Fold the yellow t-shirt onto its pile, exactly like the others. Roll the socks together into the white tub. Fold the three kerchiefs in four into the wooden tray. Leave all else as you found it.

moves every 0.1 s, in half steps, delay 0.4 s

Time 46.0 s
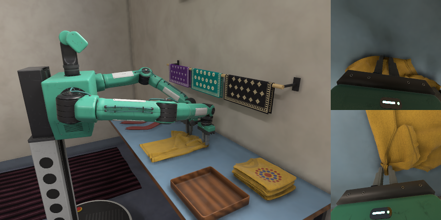C518 R560656553500600500455500589019e500579485 L540660600500600500572500431016e464563637

R496498499500500500497 L496500499500500498497
hold
L498500500500500500500
L498500500
R498496500500500500495 L498500500500500500495
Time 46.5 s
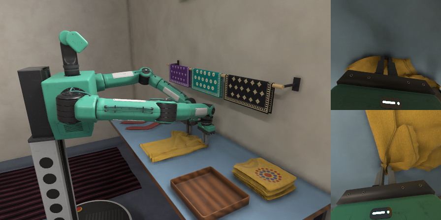C518 R560656553500600500454500589011e500579485 L540660600500600500572500431010e464563637

hold
R498498500
hold
hold
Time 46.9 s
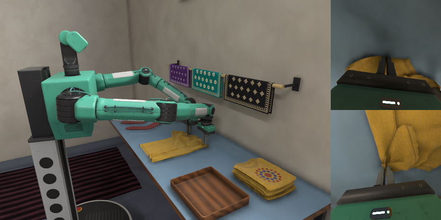C518 R560656553500600500454500589006e500579485 L540660600500600500572500431005e464563637

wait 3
R499484498 L496480501500504500500
R499470496 L494462500500508500500
R497460495 L492448500500512500500
R495458495 L490448499500512500500
